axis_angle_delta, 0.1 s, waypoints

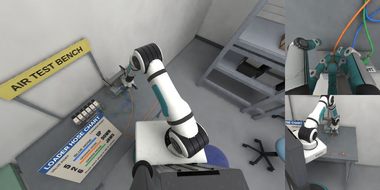R 601 314 912, 19 22 -96, 8 97 23, 45, tips 0 -59 146, 21 -7 147, 10 5 148, 12 -17 93, -5 -7 146. Base. Camera 7 185 1797, 48 -2 -88, -4 -100 0

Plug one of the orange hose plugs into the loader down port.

position: 0.8 0.7 0.2; rotation: 0.64 -0.73 -0.25 2.0; gripper: 4.3; thumb: 0.0 0.0 0.0; index: -0.1 0.1 -0.1; middle: -1.0 0.5 -0.2; ring: 0.0 0.0 0.1; little: -0.3 1.0 -0.2
base: 0.0 0.0 0.0
